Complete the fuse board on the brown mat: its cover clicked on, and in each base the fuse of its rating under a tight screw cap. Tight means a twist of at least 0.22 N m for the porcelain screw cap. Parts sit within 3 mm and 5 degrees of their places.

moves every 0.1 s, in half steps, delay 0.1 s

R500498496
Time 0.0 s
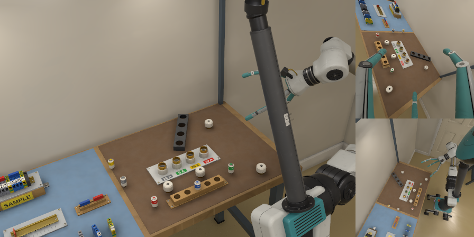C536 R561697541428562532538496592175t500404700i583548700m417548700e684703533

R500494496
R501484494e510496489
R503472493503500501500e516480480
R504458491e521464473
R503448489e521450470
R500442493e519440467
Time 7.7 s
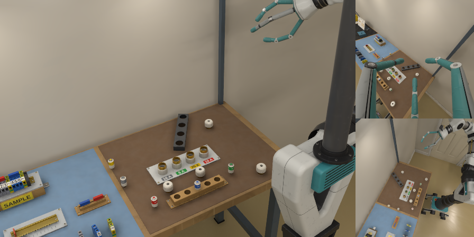C536 R567644571425557534560536571070t500459699i536521699m464521699e695643519

R531586565438540529500
R517600558434540530500
R501612551430538527500
R481620541425536528500
R460626530423534524500
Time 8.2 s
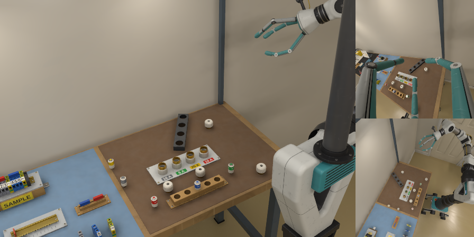C536 R573664585422555530562573527070t500459699i536521699m464521699e696667524

R437630516421532521500
R416630501419530518500
R394630489420528512500
R372632476422524507500
R353634465423522498500e374430596
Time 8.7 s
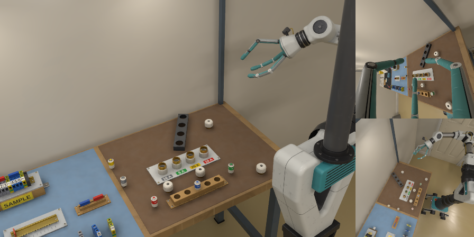C536 R560692587419557515550580466070t500459699i536521699m464521699e692653526

R338640448424524488500e344456609
R328642436429526474500e315466611
R331640429440528460500e289468599
R344630432455532450500e271464575
R366618440472536444500e262460545
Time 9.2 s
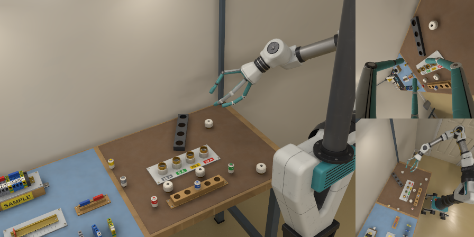C536 R529722578428569496546544423070t500459699i536521699m464521699e658639547

R388600452487540442500e267460516
R406580467499544442500e324538525
R425560481511546446500
R440544502521552451500
R453524527535556457500
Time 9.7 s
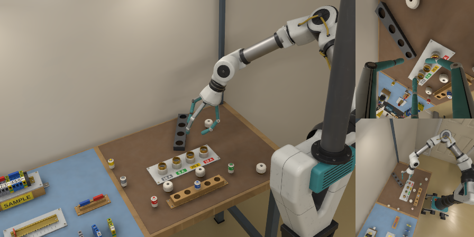C536 R506745566461592501536516408070t500459699i536521699m464521699e615639555

R457498534542556462500
R458486527544550461500
R454480524543550456500
R449478525542548455500
R447474521542548450500
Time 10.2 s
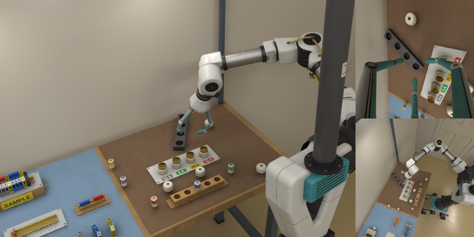C536 R503747575473591531508534406070t500459699i536521699m464521699e609662561

R449472516539548449500
R447474510536548449500
R447480502531546448500
R449486494524542447500
hold
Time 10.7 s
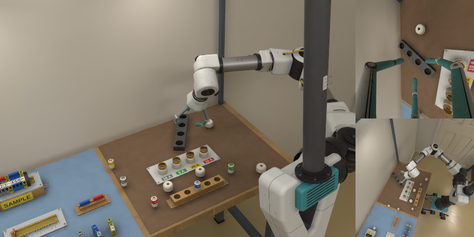C536 R502742582477584549494549413070t500459699i536521699m464521699e606677565

hold
hold
hold
hold
hold
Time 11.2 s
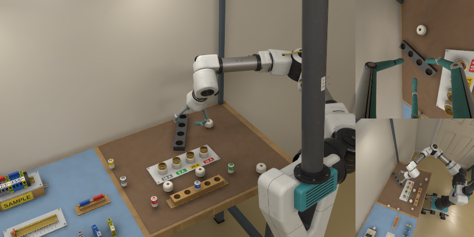C536 R502741582477584550494550413070t500459699i536521699m464521699e606677565

hold
R451494490
R451494490
R441510499519542441500
R429534514521548432500
R415560530522556422500
R401572538523564412500e498524508
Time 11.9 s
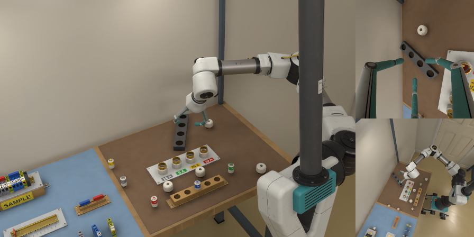C536 R502745585478583551493551414070t500459699i536521699m464521699e605681566

R398574540523568405500
R394580543526572401500e500514504
R398598548525574397500
R398584540e500516504
R404570527522574396500e496536509
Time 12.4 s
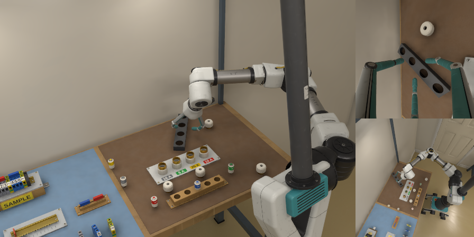C536 R499759597479581554492554416070t500459699i536521699m464521699e602693570

Re501506502
Re506482494
Rm500504501e505478492
Rm500503501e505478492
Re505480492
R408514489e505480492
